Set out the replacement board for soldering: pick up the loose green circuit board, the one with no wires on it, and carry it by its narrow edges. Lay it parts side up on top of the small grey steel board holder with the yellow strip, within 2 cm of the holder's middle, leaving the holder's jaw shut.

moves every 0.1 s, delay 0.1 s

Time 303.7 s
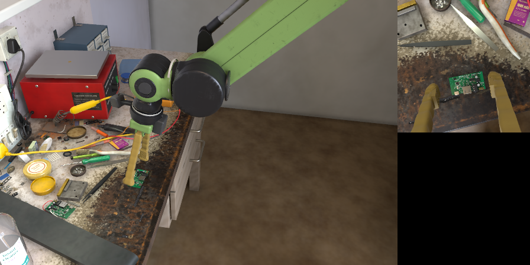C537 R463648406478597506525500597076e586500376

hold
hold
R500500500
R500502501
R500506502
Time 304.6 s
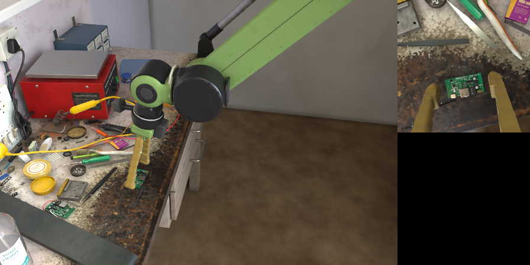C537 R463652407478597506525500597076e584502377

R501504500
R501502500
R500502499
hold
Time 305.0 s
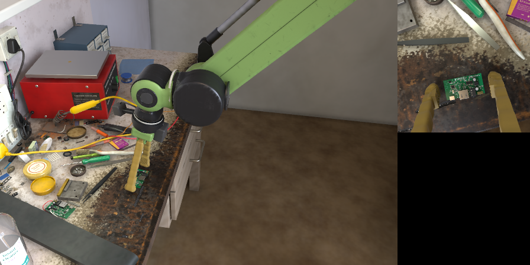C537 R463655407478597506525500597076e583504377

R501499499500499500500
hold
hold
hold
R500499500
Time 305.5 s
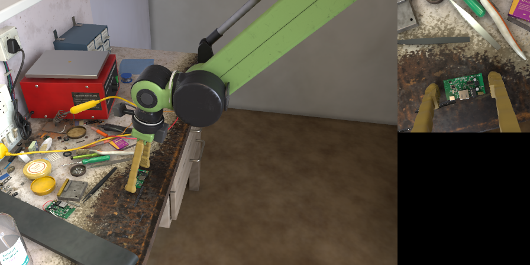C537 R463655407478597506524500597076e583504377

R500500500
R500501499
R501501499
R501499499
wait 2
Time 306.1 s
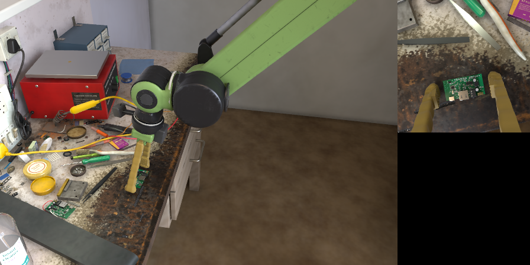C537 R463655407478597506524500597076e583504377

hold
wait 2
R500499499500500500479
hold
R500500499
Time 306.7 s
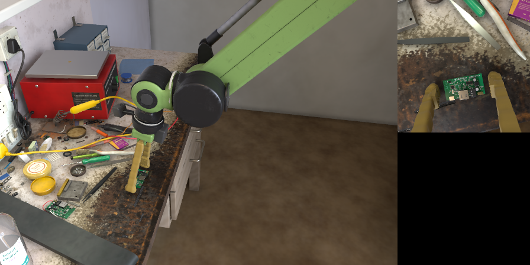C537 R463655407478597506524500597076e583504377

hold
hold
R500501498
hold
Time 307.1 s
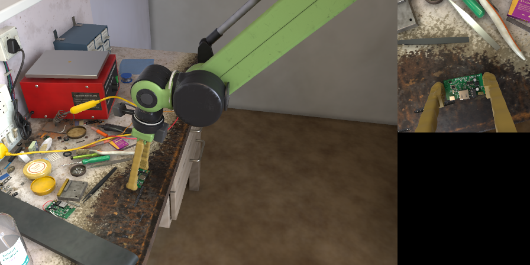C537 R463655407478597506524500597059e583504377

hold
hold
hold
R499495498
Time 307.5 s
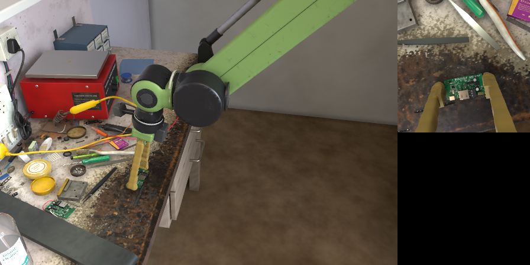C537 R463655407478597506524500597058e583504377

R498489498
R494481497
R488478495500499500500
R477478491500497500500
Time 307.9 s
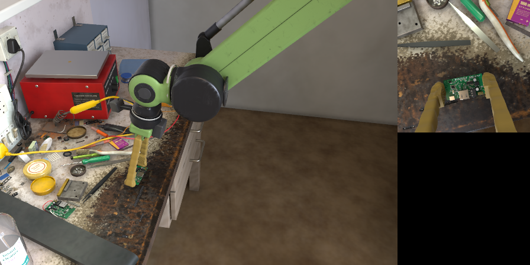C537 R461650407478597505524500597058e584502377

R467481488500495500500
R459487485500495501500
R455493484500495501500
R458500485500495501500
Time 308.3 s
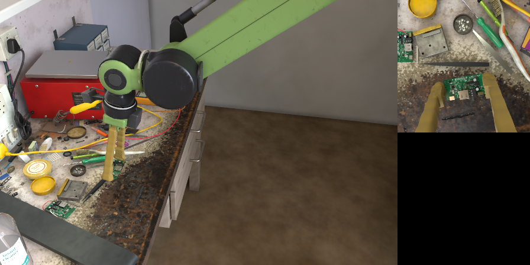C537 R445642401479598504518500598058e578510373

R463506486500496502500
R471510490500497502500
R480512493500497501500
R489512495
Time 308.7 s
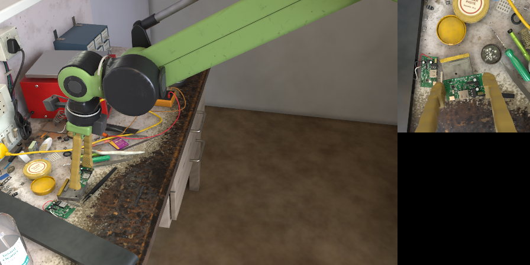C537 R431645396479598503512500599058e573520372

R495508497
hold
R500501499
hold
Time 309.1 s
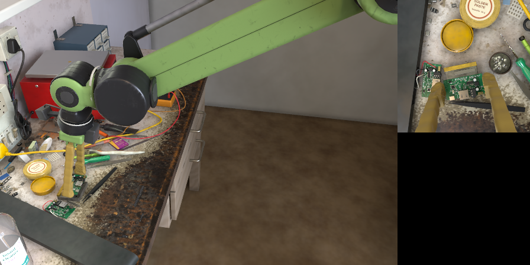C537 R428649395478598502511500599058e570525372

hold
R501501499
R502503499
R501505499
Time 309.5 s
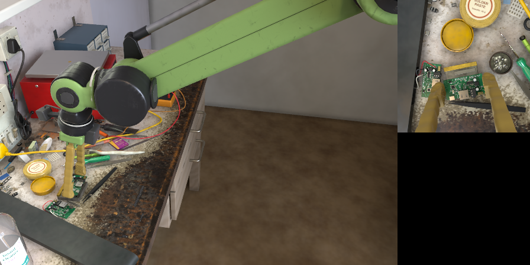C537 R428650395478598502511500599058e570526372

R501505500
R500504500500501500500
hold
R501500499
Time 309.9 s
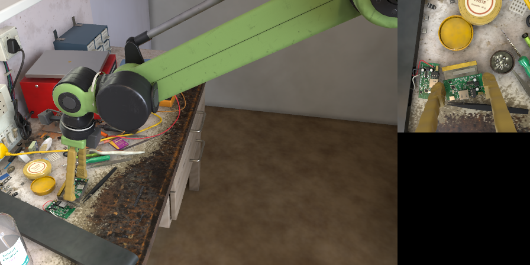C537 R428652395478598502511500599058e570527372

hold
hold
hold
R500500499500500500518
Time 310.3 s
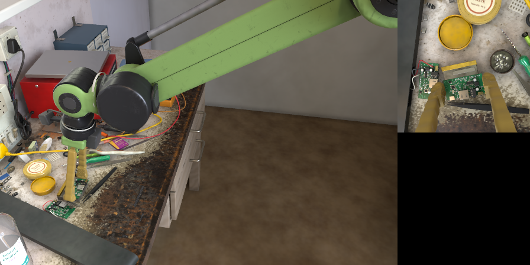C537 R429652395478598502512500599058e570527372

hold
hold
hold
hold
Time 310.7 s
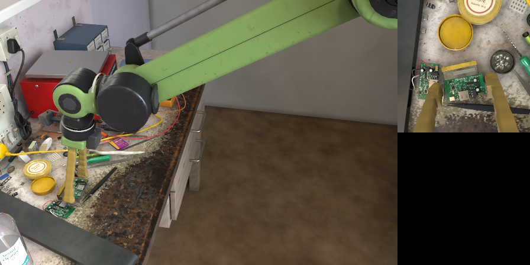C537 R428652395478598502512500599075e570527372

hold
R500495499
R501490499
R503482499501500502500
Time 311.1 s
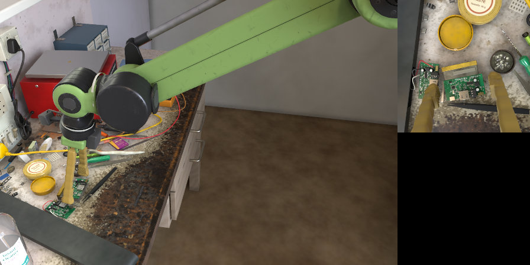C537 R428651395478598502512500599076e570526372

R505473499501500504500
R510466497501500506500
R516462496501500508500
R520462496501500509500
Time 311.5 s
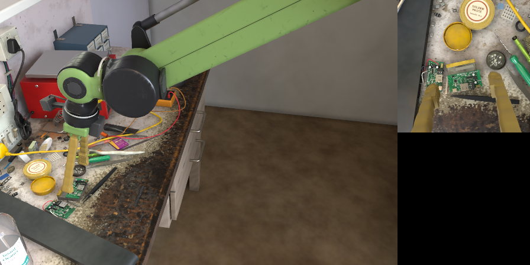C537 R431639394471596503512500599076e578510370

R521469496501500508500
R519478496501500506500
R514485497501500504500
R509491498501500502500
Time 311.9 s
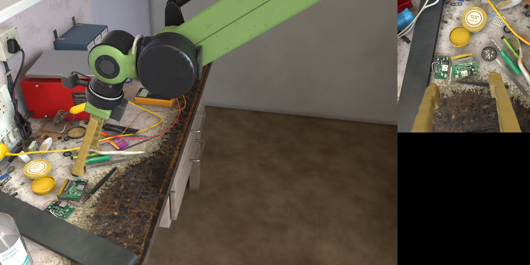C537 R440627393461592505512500599076e588496369

R504496498500500501500
hold
hold
hold
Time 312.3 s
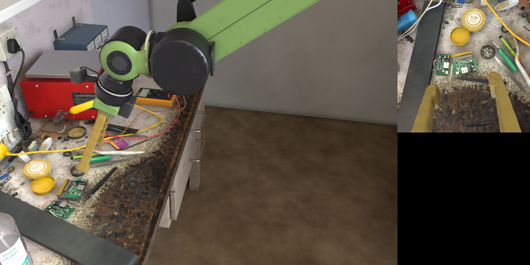C537 R441626393459591505512500599076e589494369

hold
hold
hold
hold
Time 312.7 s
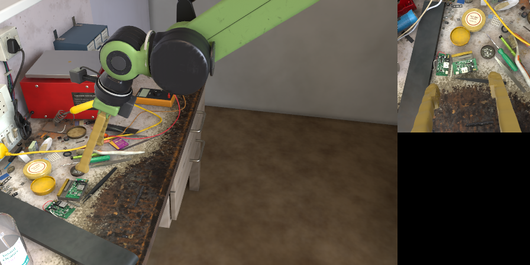C537 R441626393459591505512500599076e589494369

hold
hold
hold
hold
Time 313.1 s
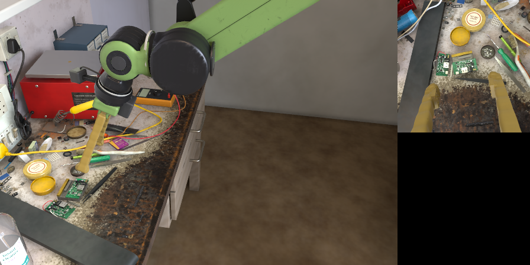C537 R441626393459591505512500599076e589495369

hold
hold
hold
hold
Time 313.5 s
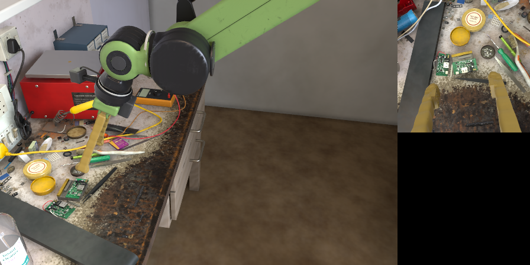C537 R441626393459591505512500599076e589495369

hold
hold
hold
hold
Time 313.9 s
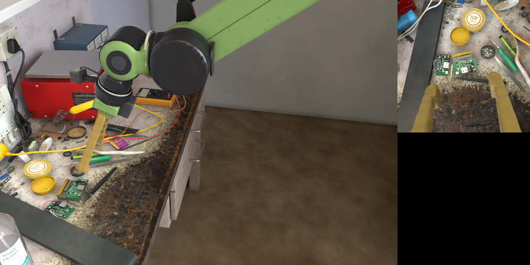C537 R441626393459591505512500599076e589495369

done
